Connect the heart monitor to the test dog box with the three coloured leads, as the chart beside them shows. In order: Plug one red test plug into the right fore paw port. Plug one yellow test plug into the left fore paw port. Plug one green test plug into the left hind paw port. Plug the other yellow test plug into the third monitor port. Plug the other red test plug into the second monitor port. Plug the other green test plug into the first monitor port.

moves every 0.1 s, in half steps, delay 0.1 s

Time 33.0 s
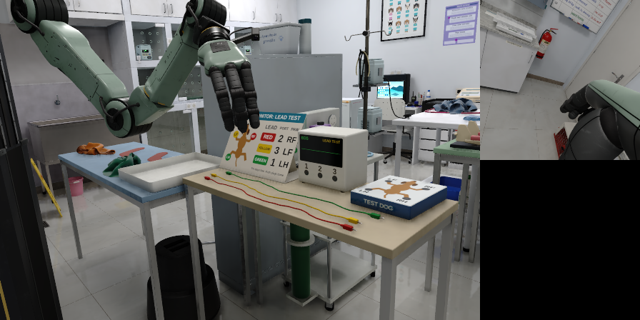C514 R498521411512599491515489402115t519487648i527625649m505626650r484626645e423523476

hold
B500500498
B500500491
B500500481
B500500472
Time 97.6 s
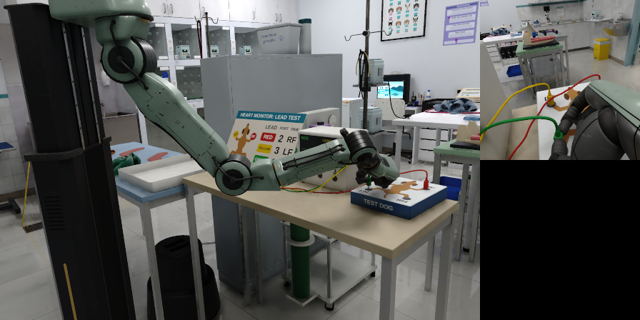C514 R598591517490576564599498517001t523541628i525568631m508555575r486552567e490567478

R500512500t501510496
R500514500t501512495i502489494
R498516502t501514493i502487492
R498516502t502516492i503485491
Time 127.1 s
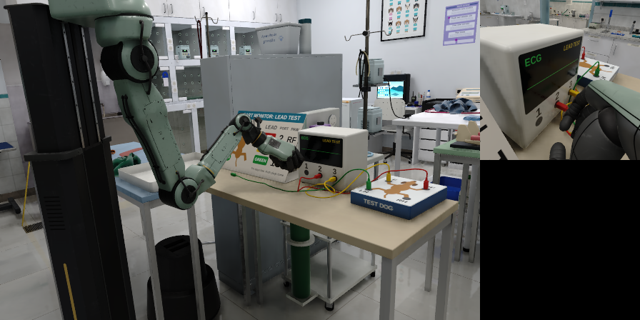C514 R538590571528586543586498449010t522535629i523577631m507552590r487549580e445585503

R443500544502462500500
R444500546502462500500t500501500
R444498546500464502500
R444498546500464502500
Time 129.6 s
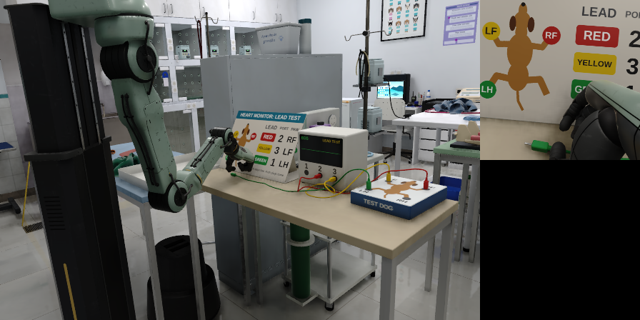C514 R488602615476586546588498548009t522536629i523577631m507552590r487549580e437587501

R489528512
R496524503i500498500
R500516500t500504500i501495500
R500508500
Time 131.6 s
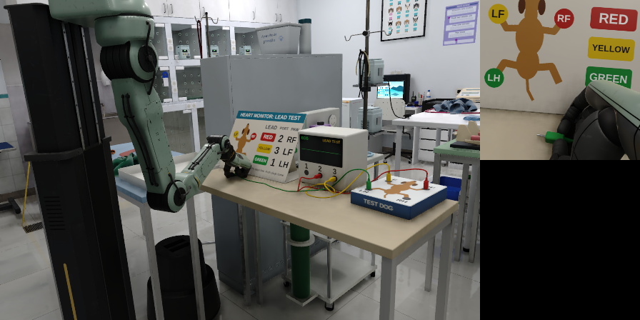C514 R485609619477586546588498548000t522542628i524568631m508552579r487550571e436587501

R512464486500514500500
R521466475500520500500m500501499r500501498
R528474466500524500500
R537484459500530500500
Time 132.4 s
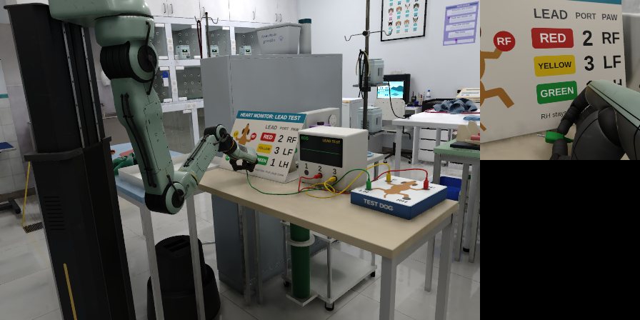C514 R497599606493585552599499515001t522542628i524568631m508554576r487551567e434588498

R549500447500538498500
R547502447498540500500
R547502447498540500500
R549500447498538498500
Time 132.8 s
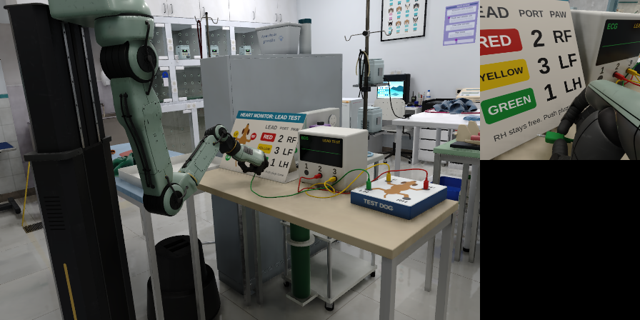C514 R509599594509585551599499485001t522542628i524568631m508554576r487551567e434588497

R549500447498538498500
R547500447498538500500
R550500449500540500500
R550500449500540500500
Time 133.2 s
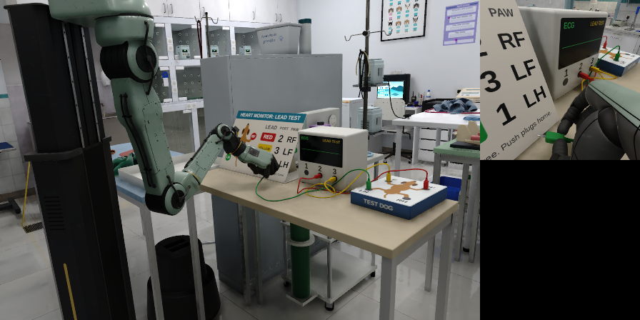C514 R520599582523586546591499458001t522542628i524568631m508554576r487551567e436587498

R550500449498538500500
R550500451498538500500
R550500453498538498500
R548500455498538498500
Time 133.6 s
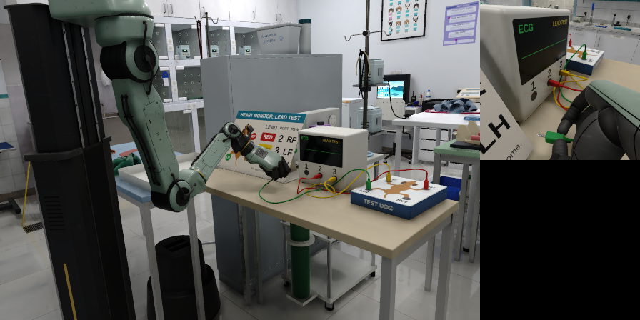C514 R531599570535585538575499433001t522542628i524568631m508554576r487551567e440586502

R545500462498534500500
R538500479498524500500
R526500497498514500500
R512498502
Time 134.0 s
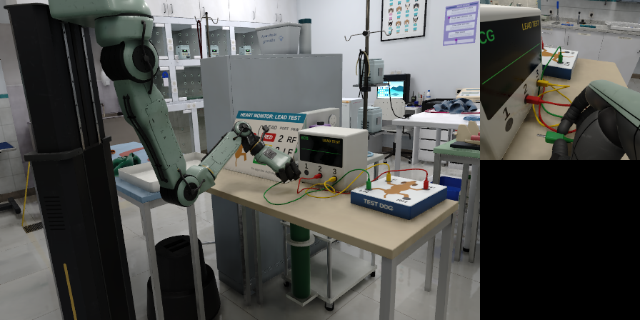C514 R541599562543586528556498417001t522542628i524568631m508554576r487551567e446584507

hold
hold
hold
R507500507
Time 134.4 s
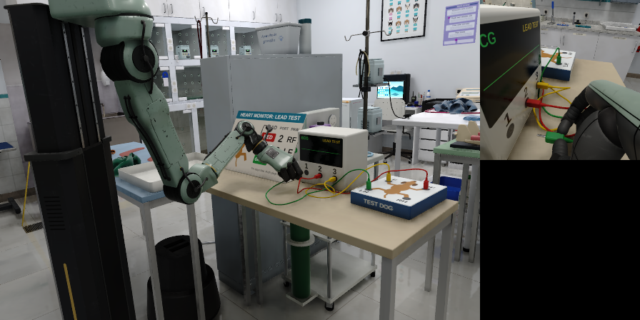C514 R543599562544586526554498416001t522542628i524568631m508554576r487551567e447583509

R514500514
R523500521500502500500
R530500526
R528498525
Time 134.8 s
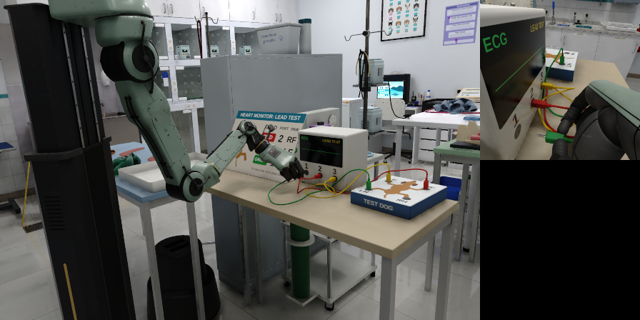C514 R546599565544586526554498416001t522542628i524568631m508554576r487551567e450582512

R520498517
R514498512
R512498511
R511500509
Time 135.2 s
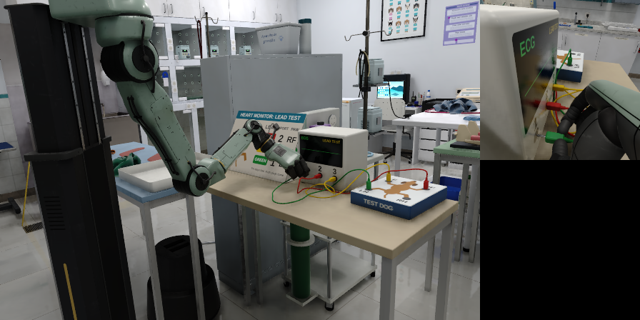C514 R551599569544586526553498416001t522542628i524568631m508554576r487551567e454580516

R511500509
R512500511
R509500509
R509498509
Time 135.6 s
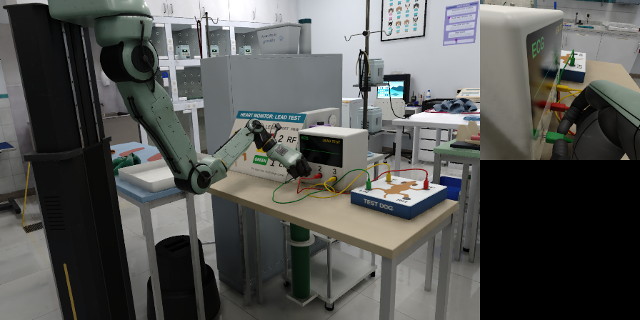C514 R553599571544586526554498416000t521542628i524568631m508554576r487551567e455579517

R512500511
R514500512
R514500512
R514500512
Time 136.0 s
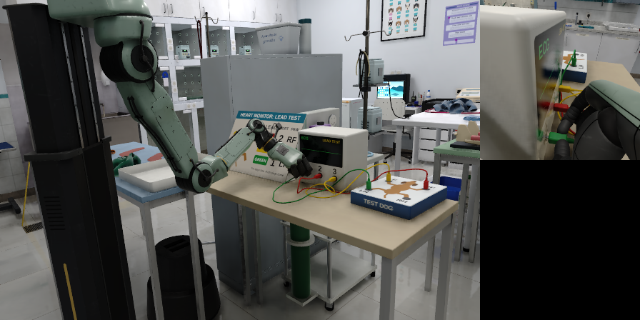C514 R554598572544586526553498416000t518542627i524569631m508554576r487551567e456578518

R514500512
R512500511
R509500509
hold
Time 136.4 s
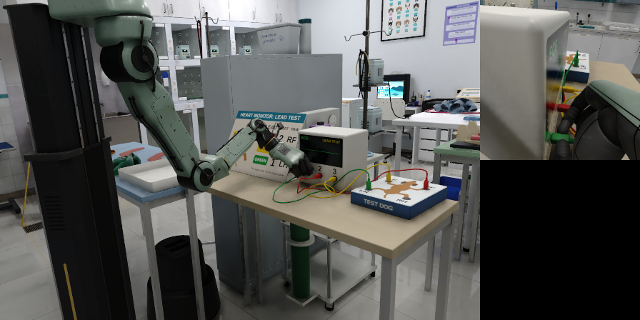C514 R555598573544586526553498415000t518542627i524569631m508554576r487551567e457577519

hold
R505500505t504510496i502489494
R504500503t501500500i500499500
R502500502t500499500i500501500
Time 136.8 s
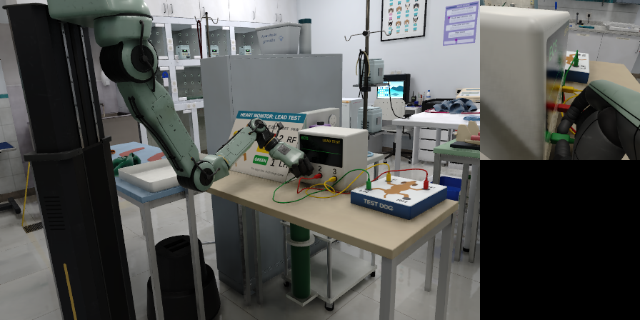C514 R555598573545586526553498415000t518542628i524569631m508554576r487551567e457577519

R500500502t500499500
R500502500t500499500i500501500
R500500498t500499500i500501500
R495494495t500495500i499505499m500500501r500500501
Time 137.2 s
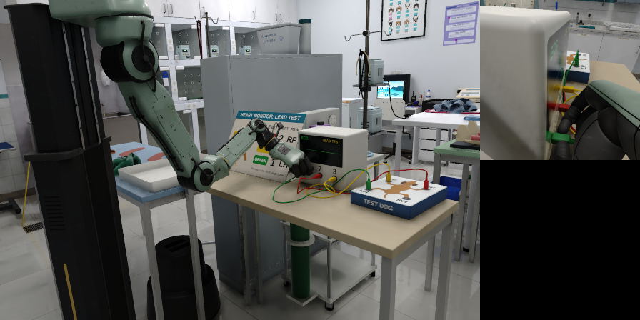C514 R555598573545586526554498416002t518541628i524570632m508554576r487551567e457577519

R488486489t503492502i499508499m500499506r500498506
R480474483t503494501i499506499m500498509r500498509
R473462477t504498501i500502500m500498509r500498509
R470456474t502500500i500501500m500500507r500499506
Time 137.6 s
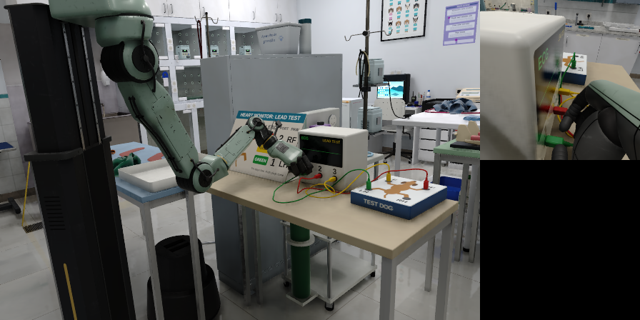C514 R553595571544586526554498416012t520534629i523577631m508553581r487549572e455578518

R471454476t501499500i500503500r500500504
R473454477t500498500i499504500m500501503
R477454479t500499500i499501500
R477452481t500497500i499503500
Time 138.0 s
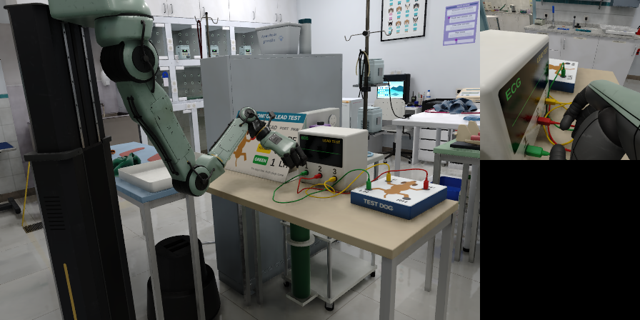C514 R546585565545586526554498416014t522533629i523580631m508553588r487548579e453580516

R477452481t500498500i500501500
R479454481t500495500i499505500
R482458484t501499500i500501500
R486468488t501496500i500504500
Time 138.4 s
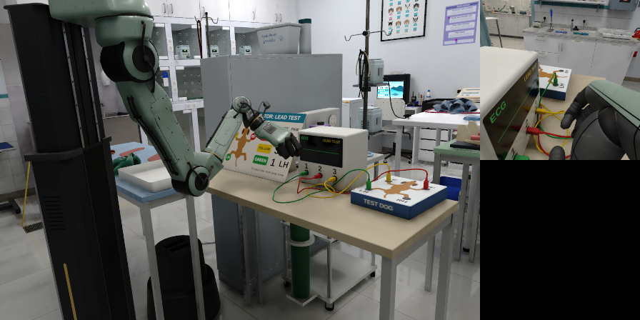C514 R541575561544586526554498416018t522530629i523582631m508553589r487549579e453580516

R491480491t500497500i500503500
hold
hold
Rt500499500
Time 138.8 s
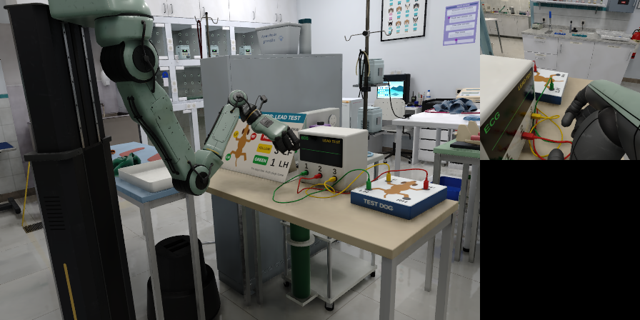C514 R539570559544586526554498416024t522526629i522586631m508553589r487549579e453579517

hold
hold
hold
hold
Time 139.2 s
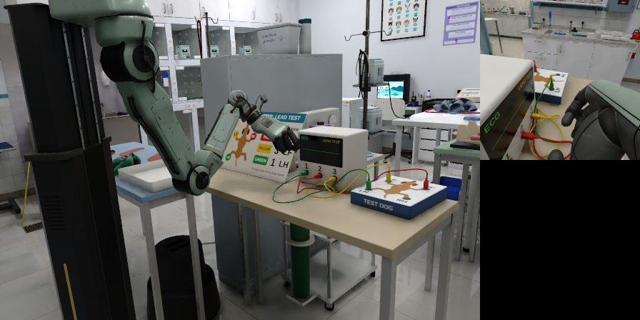C514 R539570559544586526554498416025t522526629i522587631m508553589r487549579e453579517

hold
hold
hold
hold
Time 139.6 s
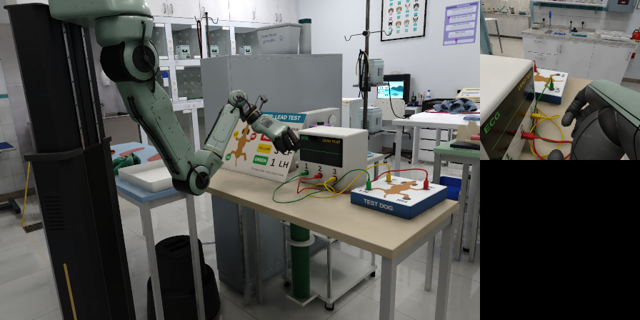C514 R539570559544586526554498416025t522526629i522587631m508553589r487549579e453579517

done
